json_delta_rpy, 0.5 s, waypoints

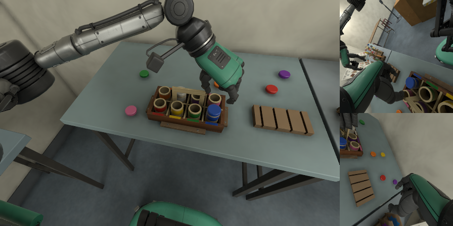R 519 -320 189, 10 -13 -99, 81 58 0, 30, tips 15 16 124, 15 78 126, 7 44 74, -10 40 66, -21 39 59. L 449 -25 127, 25 -13 -96, 44 90 0, 30, tips 15 -15 124, 15 -78 126, 6 -43 74, -9 -40 66, -21 -39 59. Base. Camera 158 20 429, 56 18 -81, 24 -97 -5

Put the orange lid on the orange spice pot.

{"right": {"position": {"x": 0.9, "y": 0.1, "z": 0.1}, "rotation": {"roll": -0.1, "pitch": -0.2, "yaw": 0.5}, "thumb": {"thumb_x": 0.0, "thumb_y": -0.2, "thumb_z": 0.0}, "index": {"index_x": 0.0, "index_y": 0.1, "index_z": 0.0}, "middle": {"middle_x": 0.0, "middle_y": 0.0, "middle_z": 0.1}, "ring": {"ring_x": 0.0, "ring_y": 0.0, "ring_z": 0.1}, "little": {"little_x": 0.2, "little_y": 0.0, "little_z": 0.0}}, "left": {"position": {"x": 105.8, "y": -9.4, "z": -32.3}, "rotation": {"roll": -5.5, "pitch": -9.5, "yaw": -7.7}, "thumb": {"thumb_x": 0.1, "thumb_y": 0.7, "thumb_z": 0.0}, "index": {"index_x": 0.0, "index_y": -0.7, "index_z": 0.0}, "middle": {"middle_x": 0.0, "middle_y": -0.1, "middle_z": 0.4}, "ring": {"ring_x": 0.0, "ring_y": 0.0, "ring_z": -0.2}, "little": {"little_x": -0.2, "little_y": -0.2, "little_z": 0.6}}, "base": {"forward": 0.2, "left": 0.2, "turn_left": 0.0}}
